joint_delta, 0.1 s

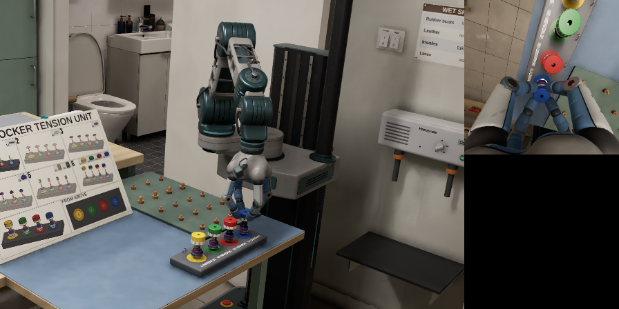R joints 26 -75 26 98 0 56 167, 476 235 87, 0 0 -100, -46 -89 0, 27, tips 0 -23 157, 23 0 157, 0 23 157, -23 0 158. Torso joints 586. Base. Camera 1753 1059 722, -78 -54 -31, -59 80 9

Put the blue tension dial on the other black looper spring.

R499500500500500500502502t500498500i502500500m500502500r498500500 B500500500
